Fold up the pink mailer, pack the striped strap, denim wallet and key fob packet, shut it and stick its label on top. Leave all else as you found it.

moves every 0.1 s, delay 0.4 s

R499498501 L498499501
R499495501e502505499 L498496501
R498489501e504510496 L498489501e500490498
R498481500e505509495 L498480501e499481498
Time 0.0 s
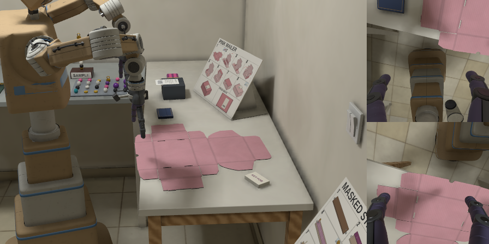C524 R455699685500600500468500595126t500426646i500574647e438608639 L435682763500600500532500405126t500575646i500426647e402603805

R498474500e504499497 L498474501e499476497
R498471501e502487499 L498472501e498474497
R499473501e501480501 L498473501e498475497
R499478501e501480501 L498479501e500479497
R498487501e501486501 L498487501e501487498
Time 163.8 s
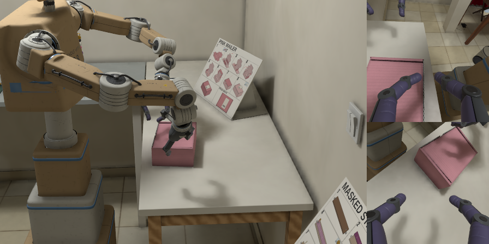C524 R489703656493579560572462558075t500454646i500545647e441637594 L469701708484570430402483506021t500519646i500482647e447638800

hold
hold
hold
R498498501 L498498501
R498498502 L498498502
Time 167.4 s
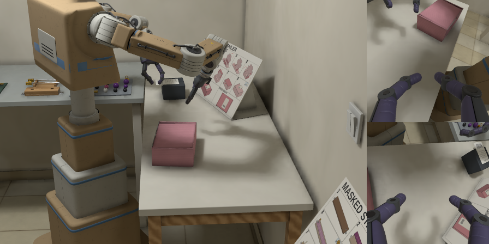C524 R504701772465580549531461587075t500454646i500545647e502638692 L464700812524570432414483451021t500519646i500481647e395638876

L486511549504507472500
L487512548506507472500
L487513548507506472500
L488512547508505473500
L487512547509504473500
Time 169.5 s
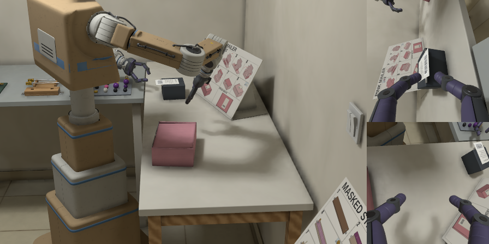C524 R504701772465580549531461587075t500454646i500545647e502638692 L448718881579527445466594496021t500519646i500481647e364656879

hold
L509501488500499500500
L519504479
L523505477500499500500
L520505482
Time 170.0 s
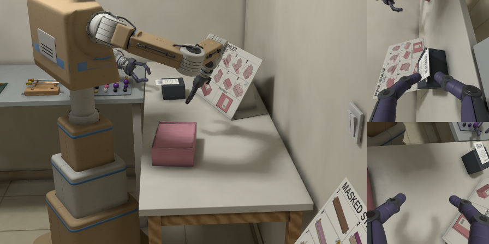C524 R504701772465580549531461587075t500454646i500545647e502638692 L448718881579527445466594496021t500519646i500481647e365656879

L517504485500499500500
L515504487
L509502493
L503499497
hold
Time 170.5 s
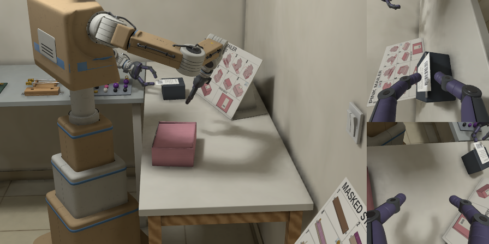C524 R504701772465580549531461587075t500454646i500545647e502638692 L459721872580526446466594495021t500519646i500481647e370659876

hold
hold
hold
hold
L498499499
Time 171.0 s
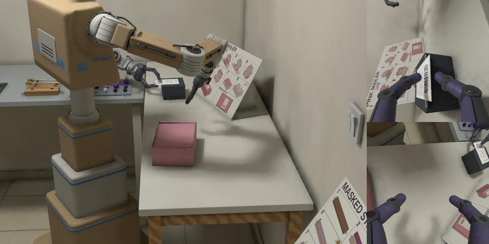C524 R504701772465580549531461587075t500454646i500545647e502638692 L461722871580526446466594495021t500519646i500481647e372660875

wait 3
Lt500495500i500505500
hold
Lt500495500i500505500
Lt500495500i500505500
Lt500495500i500505500
Lt500495500i500505500
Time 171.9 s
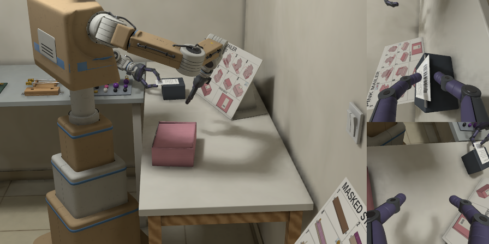C524 R504701772465580549531461587075t500454646i500545647e502638692 L461722871580526446466594495015t500516646i500484647e372660875

Lt500495500i500505500
Lt500495500i500505500
Lt500499500i500502500
Lt500491495i500515493
L500492499500500499500t500483490i500527484
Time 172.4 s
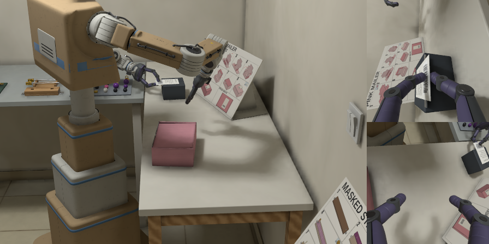C524 R504701772465580549531461587075t500454646i500545647e502638692 L461722871580526446466594495002t500509646i500491647e372660875

L501482499500501498500t500482490
L501474500501501497500i500527484
L500470500501501496500t500481490i500529482
L498465500501500495500t500484492i500526485
L495461499500500494500t500487493i500522487e483482514
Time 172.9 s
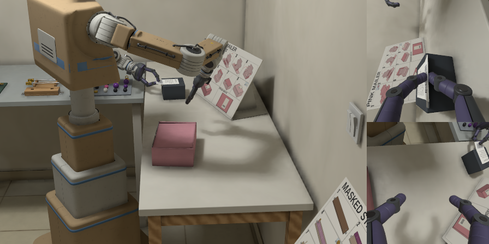C524 R504701772465580549531461587075t500454646i500545647e502638692 L462719871580525446467594495000t500506645i500493646e370659876

L493458495500500494500t500489495i500519490e479480514
L493459487500499494500t500487493i500522487
L498468473501495495500t500484492i500526485
L504486456501491497500t500482490i500529482
L509498444500489499500t500480488i500532479
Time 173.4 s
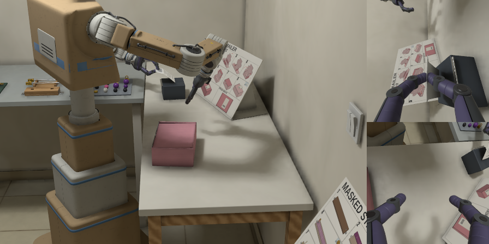C524 R504701772465580549531461587075t500454646i500545647e502638692 L461702871582520446475597497000t500505645i500494646e360650884

L510502440499488499500t500479487i500534477
L510502439499487499500
L509502439500486500500e511530480
L509502440500486500500e517535474
L510503440500487500500
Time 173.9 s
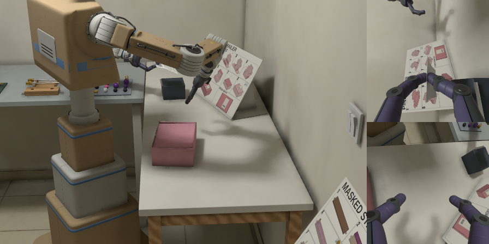C524 R504701772465580549531461587075t500454646i500545647e502638692 L464695850590516459480598495000t500505645i500494646e352652883

L508503452500490500500
L503501475500494500500
Lt500481489i500531480
L499499500t500487493i500523487
Lt500492496i500516492
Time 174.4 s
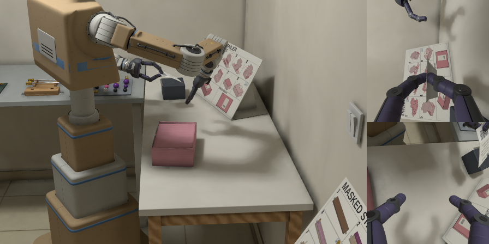C524 R504701772465580549531461587075t500454646i500545647e502638692 L469696821597516480481598490000t500505645i500494646e359670869

B499498497
B496493488
B491485474
B485477460
L499498496 B480470447
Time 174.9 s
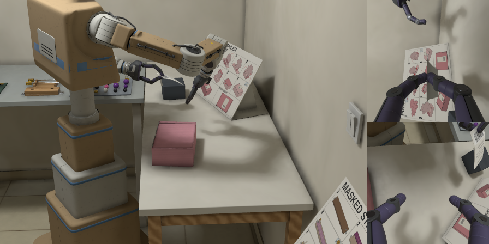C524 R504701772465580549532461587075t500454646i500545647e502638691 L470697819597516481481598489000t500505645i500494646e360671867

B475464436
B472460428
B471458424
B469455419
B469456420
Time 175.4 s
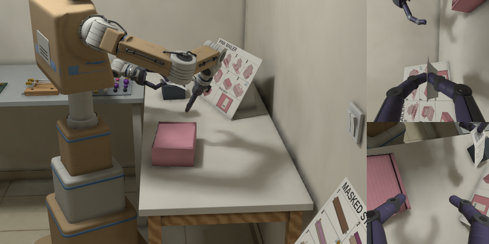C524 R504701739473580553544461581075t500454646i500545647e490638660 L478696791593516467480598492000t500506645i500494646e376671855

B471458425
B473461430
B477466440
B481472450
B486479464
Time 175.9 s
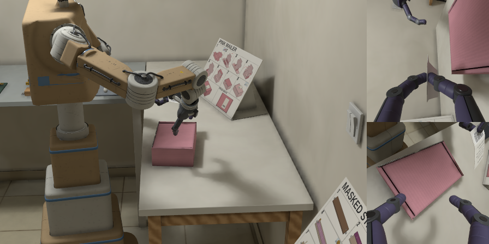C524 R493701682489580559565461566075t500454646i500545647e458638610 L481696740580516443479598498000t500506645i500494646e401671829

B492487478
hold
hold
hold
hold
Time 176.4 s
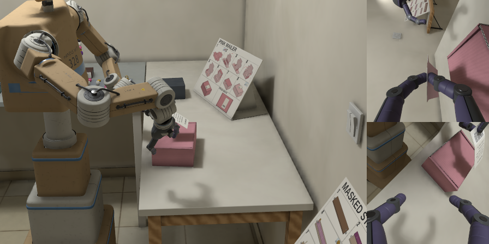C524 R479701652498580560574461555075t500454646i500545647e434638586 L476696710571516431479598502000t500506645i500494646e411671811

hold
L499512502
L501525505500499500500
L500532506500498501500
L498529505500498504500
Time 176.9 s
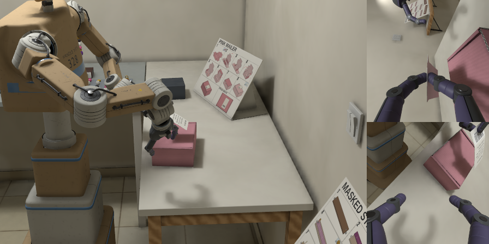C524 R479701651498580560574461554075t500454646i500545647e433638586 L477696710570516431479598502000t500506645i500494646e412671810

L496522503501499511500
L495515501501500519500
L495513501502500526500t500489495i500518491
L494511501502500528500e521483509
L496506502502500518500t500487493i500521488
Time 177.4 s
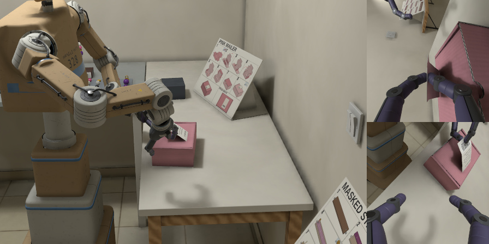C524 R479701652498580560574461555075t500454646i500545647e433638586 L477710712570521432472596501000t500506645i500494646e409674808

R499498501 L498501501501500508500t500485492i500525485
Lt500486493i500523487
Lt500491496i500516492
hold
hold
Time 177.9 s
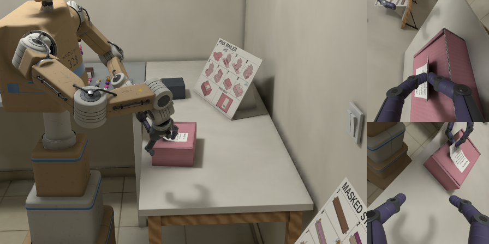C524 R479701652498580560574461555075t500454646i500545647e433639586 L475716712559545433442581503000t500505645i500494646e415669811

L499499500
hold
hold
L501496499500501506500t500493497i500512494
L504494499500501512500t500498499i500504498
L506494500501500518500t500501500i500499500
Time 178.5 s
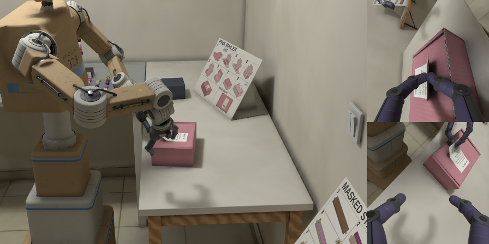C524 R479701652498580560574461555075t500454646i500545647e433638586 L475716712559545433441581503000t500506645i500494646e415669811

L505497500502500523500t500503500i500497500
L505499500502500526500t500505500i500495500
L505500500502500526500t500515500i500486500
L505501501502500526500t500517500i500488500
L505502501502501526500t500517501
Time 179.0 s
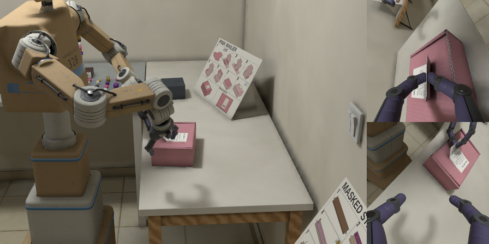C524 R479701652498580560574461555075t500454646i500545647e433638586 L476715712550555433428569503000t500507645i500493646e423663811

L505501500502501525500t500511500
L504501500502500523500e525482474
L503501500502500521500t500502500
L503501500502500519500t500499501
L503502500502500517500t500496501
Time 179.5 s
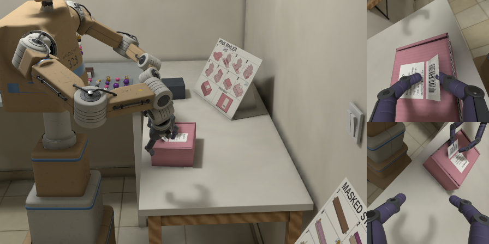C524 R479701652498580560574461555075t500454646i500545647e433638586 L478716712520572434405531505028t500525645i500480646e436655803

L504503500501500514500t500495501
L502502501501500509500t500494500
Lt500495500
Lt500492497i500510497
Lt500484494i500522491
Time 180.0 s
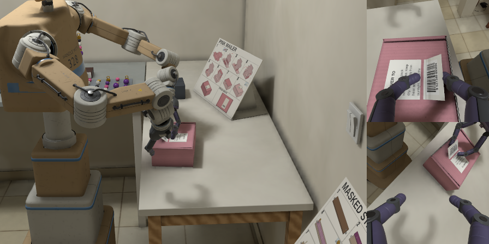C524 R479701652498580560574461555075t500454646i500545647e433638586 L480718712494576436400496505031t500527646i500479646e445648790

Lt500480491i500529486
Lt500503502i500491503
Lt500521504i500471505
L496502503t500532503i500459504
L496499501t500530500i500472501
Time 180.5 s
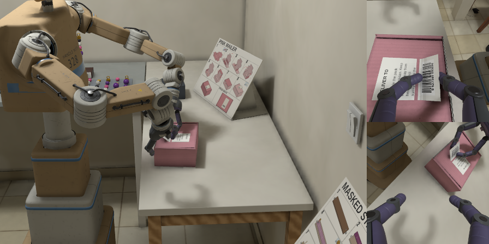C524 R479701652498580560574461555075t500454646i500545647e433638586 L481718712490576436401491505013t500518644i500489643e446647788

L494500501t500524498i500477500
L493501501i500481501
L494500501t500504500i500482501
L495501501t500491501
L496501501t500488501i500486501
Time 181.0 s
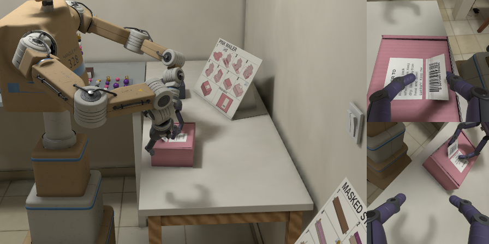C524 R479701652498580560574461555075t500454646i500545647e433638586 L481718712491576436400492505056t500541646i500468645e446648789

L495501502t500491500
L495501502t500495500i500492501
L495501501i500494501
L494502501i500497501
L494502501i500499501
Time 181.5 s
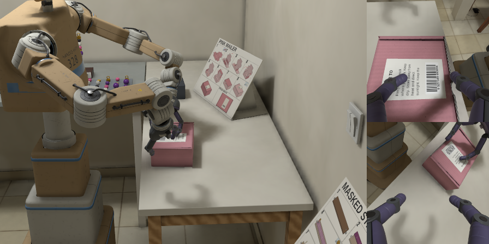C524 R479701652498580560574461555075t500454646i500545647e433638586 L478718712491576436400492505071t500543646i500456646e445649791

L493501501i500501501
L496496501i500504501
L499488501500500500500i500507501
L509486499500500498500i500509501
L520492497500500495500i500507500
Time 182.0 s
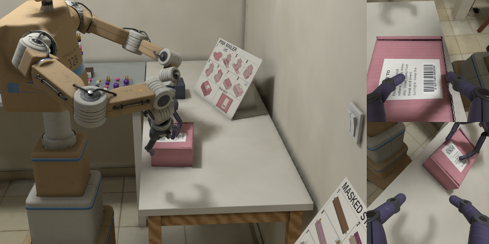C524 R479701652498580560574461555075t500454646i500545647e433638586 L477717712491576436400493505072t500540646i500451646e444649792

L524500496499500495500
L521505497499499495500
L512509499500499496500i500501499
L505512500
L500510501
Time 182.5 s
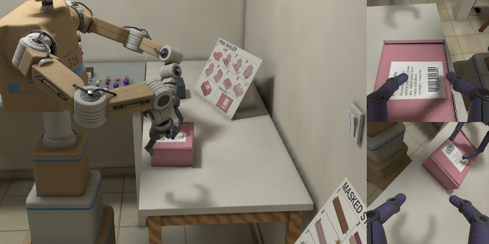C524 R479701652498580560574461555075t500454646i500545647e433638586 L482714711494577436400496505064t500540646i500459647e446646789

hold
Li500499501
hold
Li500498501
L496498502
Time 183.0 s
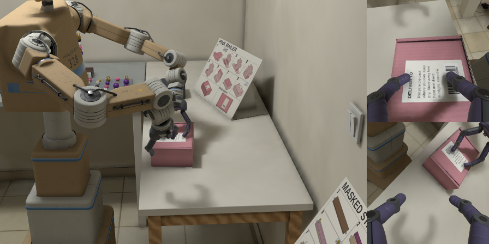C524 R479700652498580560574461555075t500454646i500545647e433638586 L488718710498576435400501504061t500540646i500462646e446647786

L494492502
L490490501500499501500i500498501
L485494500500498501500
L484502501500498501500i500501500
L490508501
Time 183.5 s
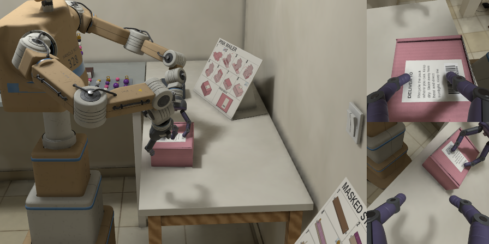C524 R479701652498580560574461555075t500454646i500545647e433638586 L487718710498577436400501504062t500540646i500461647e446647787

L496508501
R499499501
hold
hold
L499489502t500507500i500492500
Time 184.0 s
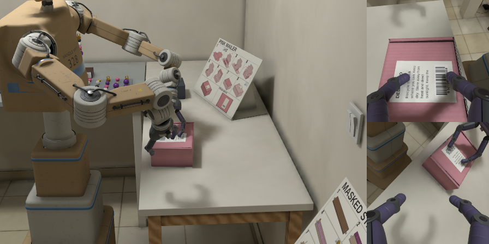C524 R479700652498580560574461555075t500454646i500545647e433638586 L483718710500576435400501501062t500540646i500461646e444650791

L500476506501500500500t500514500i500482500e505486508
L498466518500500497500i500484500
L491465534500500494500i500491500
L487466544499500493500i500499500
L486467546499500493500
L486468546499501493500
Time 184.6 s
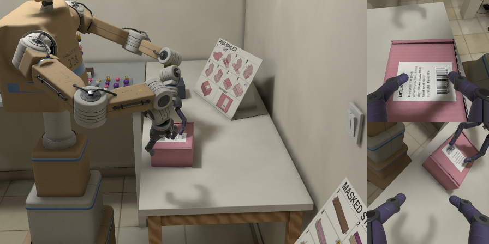C524 R479701652498580560574461555075t500454646i500545647e433638586 L483713711501577436400502501081t500549646i500451647e444647796

L487470544500501493500
L491481528500501495500
L496492510
hold
L500498499
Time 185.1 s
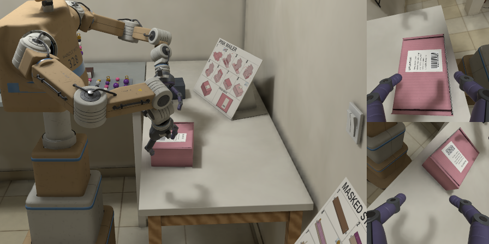C524 R479701652498580560574461555075t500454646i500545647e433638586 L477696733511576436401515501090t500554646i500447647e432641820

hold
hold
hold
hold
hold
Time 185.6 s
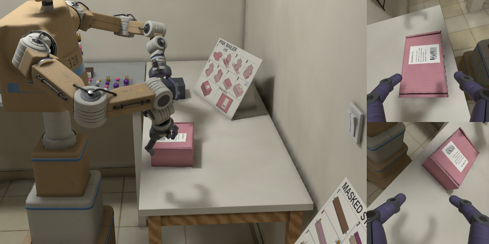C524 R479701652498580560574461555075t500454646i500545647e433638586 L476693738513576436402518501090t500554646i500447647e430640822

hold
hold
hold
hold
hold
